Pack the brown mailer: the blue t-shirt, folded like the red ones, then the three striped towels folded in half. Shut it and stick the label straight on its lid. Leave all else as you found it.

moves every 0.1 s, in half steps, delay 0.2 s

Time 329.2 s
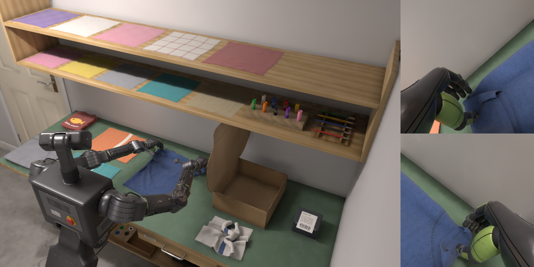C535 R504831636516593532542464583034t515522624i521571625m504571626r487572621l473573610e475787524 L433831679519591537446542427034t515478625i521428626m504429625r487429622l472427609e359781589

R497486496 L497486494e496498503
R497476498499500502500 L496478495e494494506
R497458498496500503500 L495458497497500501500
R497444496495500502500 L492442498494500503500
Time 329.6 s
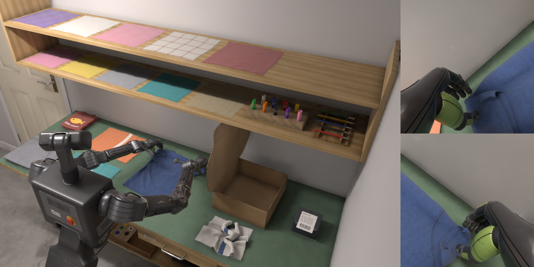C535 R504829635516593532542464583034t515522625i521571625m504571626r487572621l473573610e476786523 L433830678519591537446541426034t515478625i521429626m504429625r487428622l472426609e357782590

R496430495494500503500 L490430497494500503500
R495428493494500503500e519466506 L486428497493502505500
R489428487494500503500 L482428492492504507500
R484432480494500503500 L476428485492504507500
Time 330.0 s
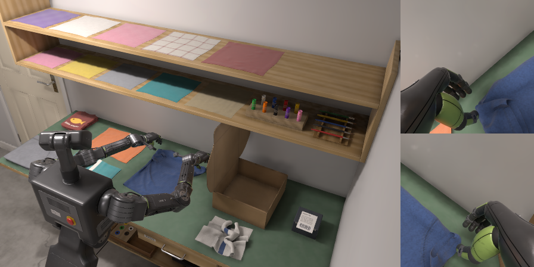C535 R503817635514595528543469585034t515522625i521571625m504571626r487572621l473573610e480781523 L431818678517593534446537425034t515478625i521429626m504429625r487428622l472426609e352778594

R475434470494500503500 L468432475493504505500
R469436462494500503500 L462434470491504504500
R462438454494500503500 L457438462490504506500
R457442449 L454442456492504507500
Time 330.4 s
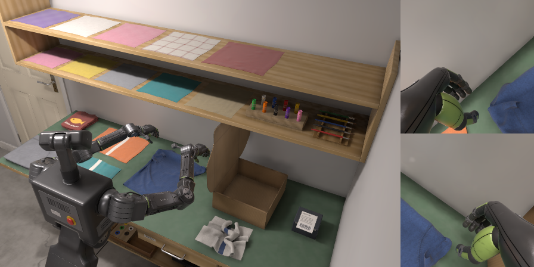C535 R499803630512596523544473586034t515522625i521571625m504571626r487572621l473573610e485777520 L426804674514595528442530424034t515478625i521429626m504428625r487428622l472426609e343774597

R457452449495500502500 L454450456492504507500e453484510
R460462453494500503500 L456458460493504505500e457484508
R469472465 L466470470494502503500
R481484476 L478484481
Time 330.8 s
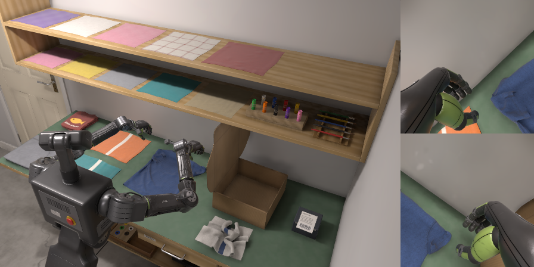C535 R491792619511597520544477587034t515522625i521571625m504571626r487572621l473573610e488776515 L417792665510597521439523424034t515478625i521429626m504428625r487428622l472426609e332771600

L491492491497500501500
L497496496
hold
L499498497
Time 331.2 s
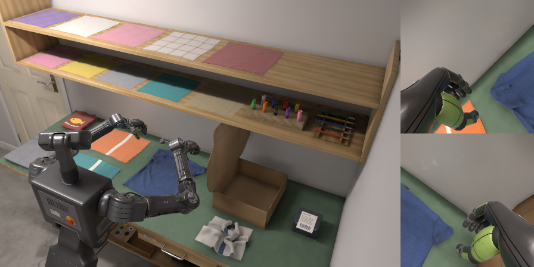C535 R488789615510598519544479587034t515522625i521571625m504571626r487572621l473573610e489776514 L413789661509598519438521424034t515478625i521429626m504428625r487428622l472426609e329771600

R497496496 L497498496
R495500493500496500500 L497502494500502500500
R492506489497492501500m500501500l500501500 L496506486500506500500i500499500
R487516482497486501500 L491516475499512502500
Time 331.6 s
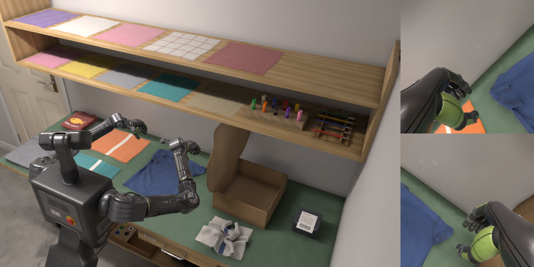C535 R487789615510598519544479587034t515522625i521571625m504571626r487572621l473573610e489777513 L413789661509598519438520424034t515478625i521429626m504428625r487428622l472426609e329771600

R481524473497480501500t500499500i500501500 L487524465499516502500m500499500r500499500l500499500
R476532464496474500500e516510463 L484530459496520503500
R476534461496470500500m500501500r500501500l500501500e516510459 L482534454496524503500t500501500i500499500
R474536460496470500500e513510459 L482536451496526503500r500499500
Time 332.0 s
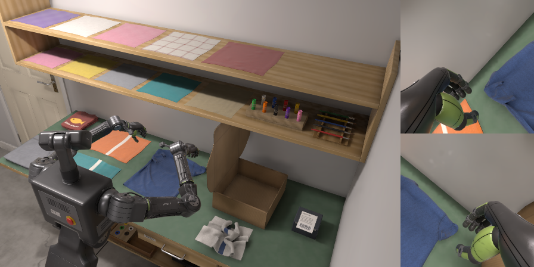C535 R484794611507598518533481592035t515522625i521572625m504572626r487572621l473574610e492779507 L411794655510598517431519430035t515478625i521428626m504428625r487428622l472426609e323774598

R473536462495470502500t500499500i500501500 L483538449496524503500m500499500l500499500
R473538462495468502500 L484538450496524503500
R473538462495468502500i500501500m500501500r500501500l500501500 L483538452496526503500t500501500i500499500r500499500l500499500
R474538460496470500500 L482536451498526503500
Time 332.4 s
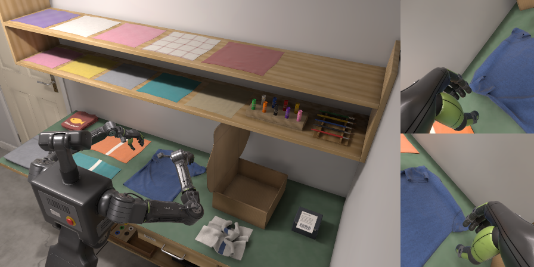C535 R479802602504599516511484598037t515521625i521573625m504573626r487573621l473575610e495781498 L408803645510599512419516444037t515479625i521427626m504427625r487427622l472425609e315778595

R472536459496470500500t500499500i500501500 L483536449498524503500t500501500m500499500r500499500l500499500
R471536461495470502500 L483536452496524503500t500501500
R473536462495468502500t500499500i500501500m500501500r500501500l500501499 L483536452496524503500t500501500i500499500r500499500l500499500
R473536462496468503500 L483538452496524503500
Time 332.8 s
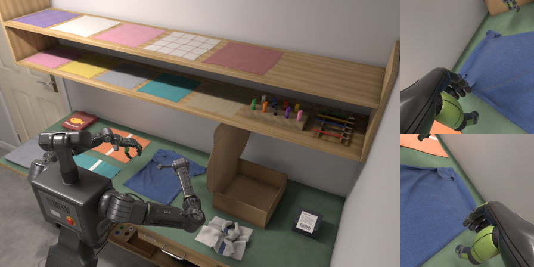C535 R473811594501599513488487598038t515520625i521574625m504574626r487574621l473576610e496782491 L404811634510599509409513460038t515480625i521426626m504426625r487426622l472424609e309781592

R474536460495470502500t500499500i500501500l500502500 L484538450496524503500t500501500m500499500r500499500l500499500
R474536460496470500500l500501500 L483536452496524503500
R473534462496470500500t500499500m500501500r500501500l500501500 L483536452496524503500t500501500i500499500r500499500
R476532466497472501500 L484534455498522503500
